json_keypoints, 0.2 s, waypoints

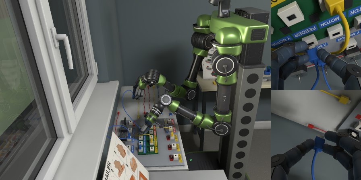R 563 -86 163, 50 -11 -86, -33 89 -30, 13, tips 0 -10 145, 12 23 147, -12 16 145. L 517 213 60, 51 0 -86, 40 89 24, 12, tips 0 10 145, 12 -23 147, -12 -17 146. Base. Camera 457 1300 877, 6 -90 -44, -100 -3 -8
{"right": {"points": [503.3, -73.3, 266.4, 568.4, -100.7, 168.0, 557.4, -71.5, 158.1], "thumb": [0.0, -10.2, 144.8], "index": [11.5, 22.7, 146.6], "middle": [-11.5, 16.4, 144.9]}, "left": {"points": [455.9, 212.6, 163.5, 523.8, 227.1, 64.3, 511.0, 198.3, 56.6], "thumb": [0.0, 9.9, 144.7], "index": [11.5, -22.6, 146.5], "middle": [-11.5, -16.6, 145.5]}, "base": [0.0, 0.0, 0.000]}

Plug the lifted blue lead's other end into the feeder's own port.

{"right": {"points": [503.5, -73.5, 266.2, 566.5, -95.5, 166.0, 559.6, -77.5, 159.7], "thumb": [0.0, 6.4, 136.6], "index": [11.5, 23.3, 146.6], "middle": [-11.5, -6.6, 134.5]}, "left": {"points": [454.4, 209.7, 160.2, 520.7, 220.6, 60.2, 513.0, 202.5, 55.3], "thumb": [0.0, -6.2, 137.5], "index": [11.5, -23.2, 146.3], "middle": [-11.5, 6.1, 135.3]}, "base": [0.1, -0.7, -0.001]}
